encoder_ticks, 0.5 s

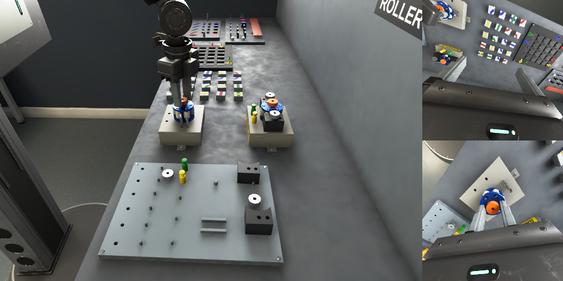R joints 113 -7 -131 91 -46 22 -138, 513 -5 92, 0 0 -100, 55 84 0, 33. L joints 132 15 -131 76 -74 46 143, 590 229 332, 0 0 -100, 0 100 0, 110. Torso joints 759. Base. Camera 573 -646 449, 2 79 -62, 100 -3 -2
3338,1964,563,3084,1525,2301,478,33,3554,2217,562,2918,1201,2568,3674,110,759,0,0,2048

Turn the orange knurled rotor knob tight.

3332,1969,577,3080,1506,2299,548,0,3555,2217,562,2919,1201,2568,3675,110,759,0,0,2048
